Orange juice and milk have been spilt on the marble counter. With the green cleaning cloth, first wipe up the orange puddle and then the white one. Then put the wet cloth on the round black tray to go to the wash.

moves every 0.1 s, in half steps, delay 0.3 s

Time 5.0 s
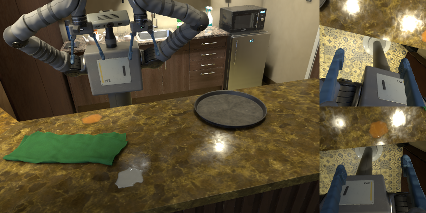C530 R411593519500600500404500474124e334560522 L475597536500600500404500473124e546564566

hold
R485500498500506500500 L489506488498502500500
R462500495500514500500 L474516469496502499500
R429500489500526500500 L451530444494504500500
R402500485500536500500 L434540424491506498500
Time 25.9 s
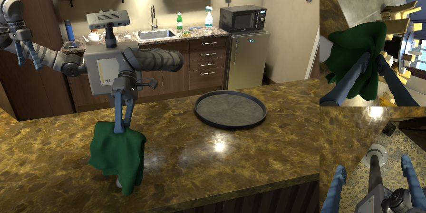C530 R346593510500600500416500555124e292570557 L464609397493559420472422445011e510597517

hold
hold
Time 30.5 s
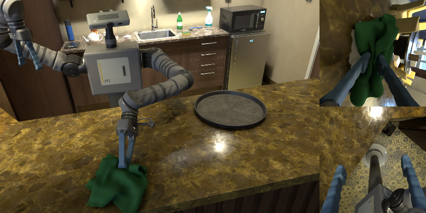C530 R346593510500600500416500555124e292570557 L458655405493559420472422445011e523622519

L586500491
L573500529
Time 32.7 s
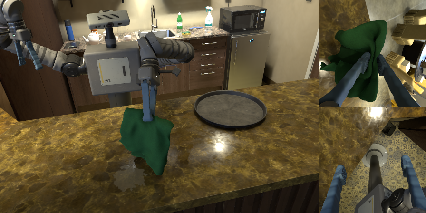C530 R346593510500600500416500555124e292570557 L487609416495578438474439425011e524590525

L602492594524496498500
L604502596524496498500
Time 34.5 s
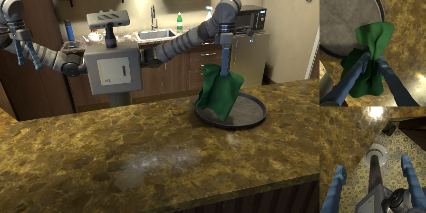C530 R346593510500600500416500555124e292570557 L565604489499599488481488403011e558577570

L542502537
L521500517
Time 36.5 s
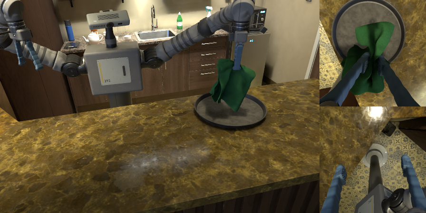C530 R346593510500600500416500555124e292570557 L580605504500600500482500402011e558574577

hold
hold
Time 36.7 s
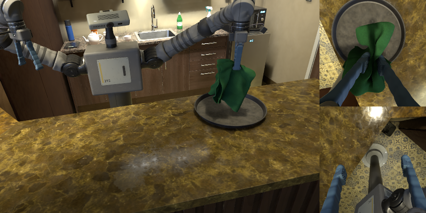C530 R346593510500600500416500555124e292570557 L580605504500600500482500402011e558574577

hold
hold
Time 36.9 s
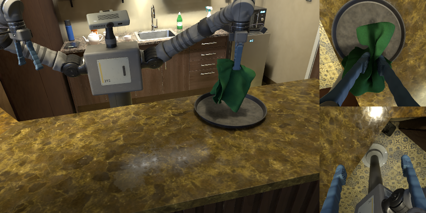C530 R346593510500600500416500555124e292570557 L580605504500600500482500402011e558574577

hold
hold
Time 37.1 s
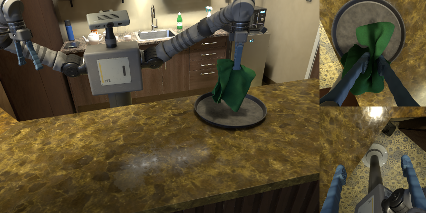C530 R346593510500600500416500555124e292570557 L580605504500600500482500402011e558574577

hold
hold
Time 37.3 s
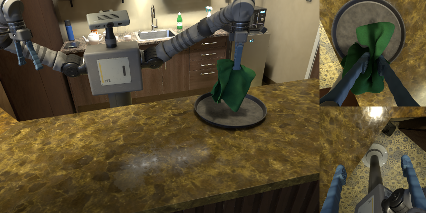C530 R346593510500600500416500555124e292570557 L580605504500600500482500402011e558574577

hold
hold
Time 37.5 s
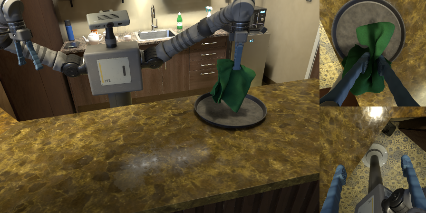C530 R346593510500600500416500555124e292570557 L580605504500600500482500402011e558574577

hold
hold
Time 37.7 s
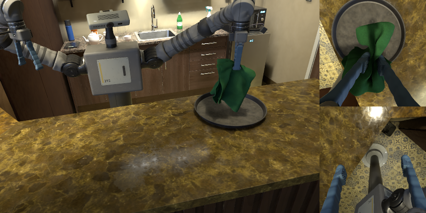C530 R346593510500600500416500555124e292570557 L580605504500600500482500402011e558574577

hold
hold
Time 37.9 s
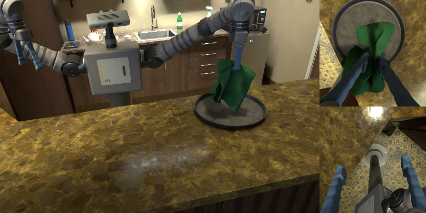C530 R346593510500600500416500555124e292570557 L580605504500600500482500402011e558574577

hold
hold
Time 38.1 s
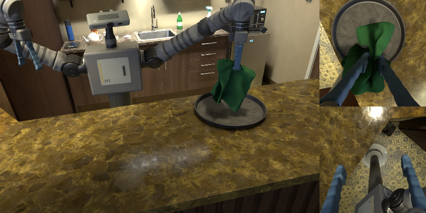C530 R346593510500600500416500555124e292570557 L580605504500600500482500402011e558574577

hold
hold
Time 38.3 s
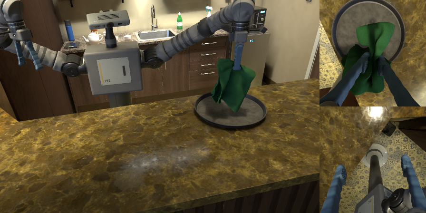C530 R346593510500600500416500555124e292570557 L580605504500600500482500402011e558574577

hold
hold
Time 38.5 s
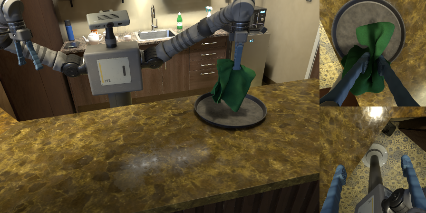C530 R346593510500600500416500555124e292570557 L580605504500600500482500402011e558574577

hold
L500524500
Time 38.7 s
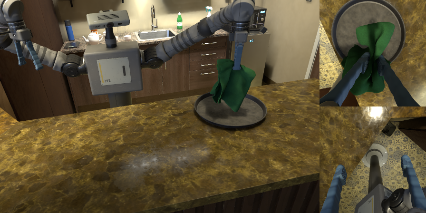C530 R346593510500600500416500555124e292570557 L580605504500600500482500402011e558574577

L500550500e527540510
L500578500
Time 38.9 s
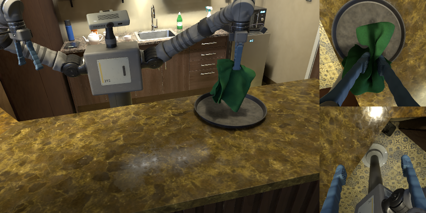C530 R346593510500600500416500555124e292570557 L580605504500600500482500402011e558574577

L500592500
L500598500
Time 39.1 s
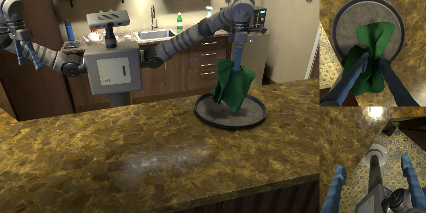C530 R346593510500600500416500555124e292570557 L580606504500600500482500402011e559574577

L500600500
L500602500
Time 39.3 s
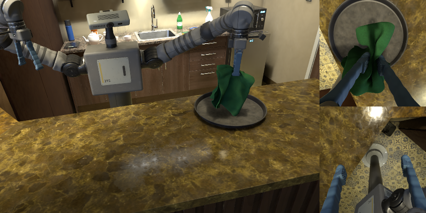C530 R346593510500600500416500555124e292570557 L580614504501600500482500402011e562579579

L500602500
L500602500
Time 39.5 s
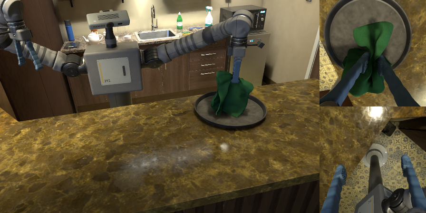C530 R346593510500600500416500555124e292570557 L580622504501600500482500402011e565585580

L500600502
L500588502
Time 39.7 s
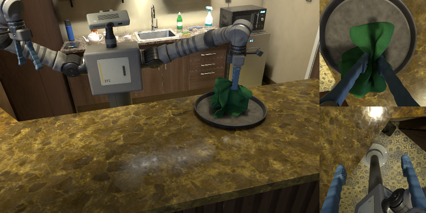C530 R346593510500600500416500555124e292570557 L580631504501600500482500402011e568591582

L500572500
L500544500
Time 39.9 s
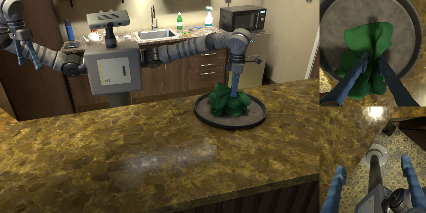C530 R346593510500600500416500555124e292570557 L580640504500600500482501402011e570596583

hold
hold
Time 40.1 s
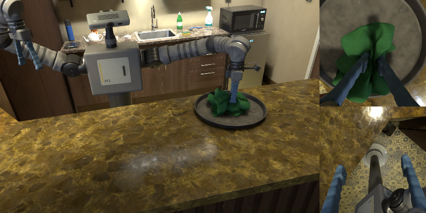C530 R346593510500600500416500555124e292570557 L580648504500600500482500402011e571600585

hold
L500502500
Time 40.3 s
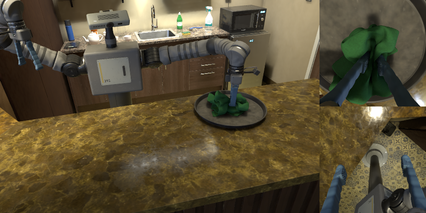C530 R346593510500600500416500555124e292570557 L580652504500600500482500402011e572602585

L500502500500500500540
L500502500500500500540
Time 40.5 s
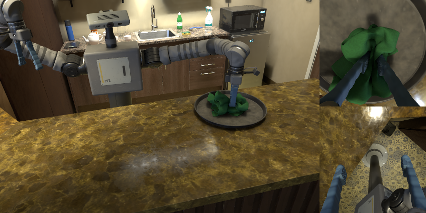C530 R346593510500600500416500555124e292570557 L580652504500600500482500402011e572602585

L500502500500500500540
L500502500500500500540
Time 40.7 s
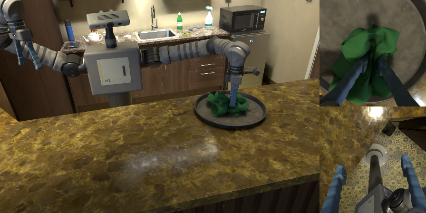C530 R346593510500600500416500555124e292570557 L580652504500600500482500402011e572603585

L500500500500500500540
L500500500500500500532
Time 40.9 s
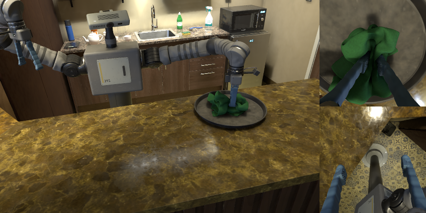C530 R346593510500600500416500555124e292570557 L580652504500600500482500402013e572603585

hold
hold
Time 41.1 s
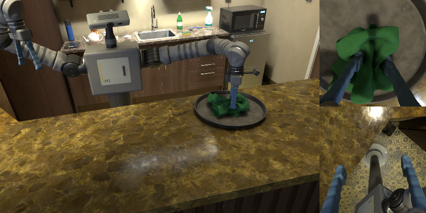C530 R346593510500600500416500555124e292570557 L580652504500600500482500402051e572603585

hold
hold
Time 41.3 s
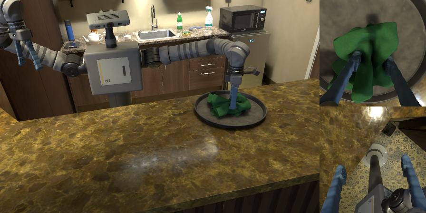C530 R346593510500600500416500555124e292570557 L580652504500600500482500402060e572603585

L500494500500500500515
L500472500
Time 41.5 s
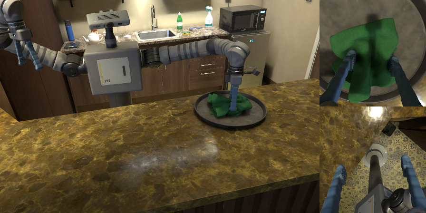C530 R346593510500600500416500555124e292570557 L580652504500600500482500402075e572603585

L500446500
L500422500
